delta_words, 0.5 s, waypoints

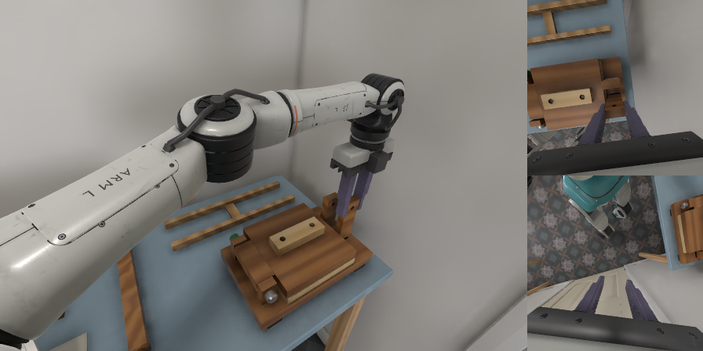R 356 201 18, 0 100 0, -11 0 99, 50. L 200 378 426, 0 100 0, 86 0 51, 39. Base. Camera 529, 0 56 83, 100 0 0

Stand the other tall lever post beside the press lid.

R right 0 L left 3 down 5 away 1 close 10 B500500500
